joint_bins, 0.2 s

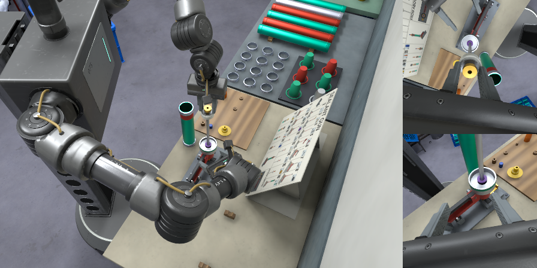R joints 86 32 -115 87 -39 47 -150, 465 -121 155, -46 66 -60, 82 57 0, 76. L joints 127 -8 -117 100 -52 30 -82, 448 -37 327, 0 0 -100, -98 20 0, 31. Torso joints 721. Base. Camera 472 -694 1109, -4 58 -82, 100 4 -2

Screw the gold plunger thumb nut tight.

128 128 128 128 128 128 128 176 123 130 136 127 117 124 209 72 128 128 128 128
